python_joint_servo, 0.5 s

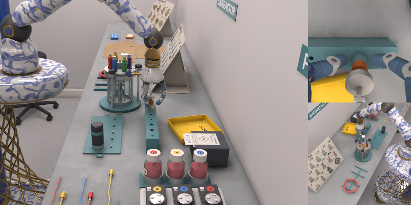R joints 6 49 6 86 -7 46 -65, 591 -23 97, -1 -1 -100, 38 92 -1, 40, tips 0 -28 147, 24 14 147, -24 14 147. Torso joints 578. Base. Camera 702 -1297 668, -7 91 -41, 100 9 3
arm.servo_j([0.111, 0.862, 0.108, 1.493, -0.126, 0.805, -1.131])
arm.gripper.move(0.040)
arm.move_thumb(0.000, -0.028, 0.147)
arm.move_index(0.024, 0.014, 0.147)
arm.move_middle(-0.024, 0.014, 0.147)
torso.move(0.578)
base.move(0.000, 0.000, 0.000)

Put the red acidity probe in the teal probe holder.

arm.servo_j([0.113, 0.677, 0.126, 1.502, -0.109, 0.982, -1.119])
arm.gripper.move(0.017)
arm.move_thumb(0.000, -0.020, 0.145)
arm.move_index(0.015, 0.009, 0.144)
arm.move_middle(-0.016, 0.009, 0.144)
